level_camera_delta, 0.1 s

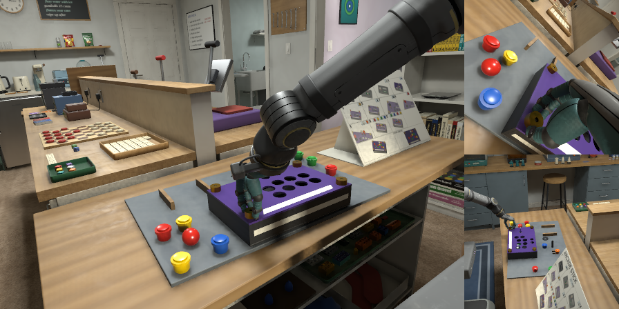R 19 277 498, 0 100 -1, -39 1 92, 18, tips 12 24 104, 20 55 105, 5 55 105. Base. Camera 358, -2 31 95, 100 6 0

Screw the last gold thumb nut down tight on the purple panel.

R499500500501571500485t503509498i499494499m500495498 B500500500
